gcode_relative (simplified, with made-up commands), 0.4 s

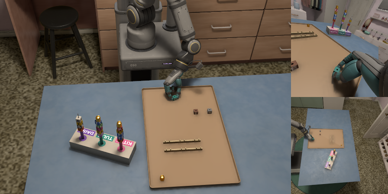R 405 113 857, 41 13 -90, 30 -95 0, 4, tips 13 26 104, 13 50 106, 5 36 59. Base. Camera 1371 -81 1852, -70 5 -71, 8 100 0

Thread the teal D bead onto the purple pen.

G91 G1 X9.9 Y-16.6 Z35.8 A-0.1 B0.0 C-2.1 S0.0
M100 (thumb) 1.1 -1.2 -0.3
M100 (index) 0.7 -1.0 0.0
M100 (middle) 0.0 0.1 -1.5
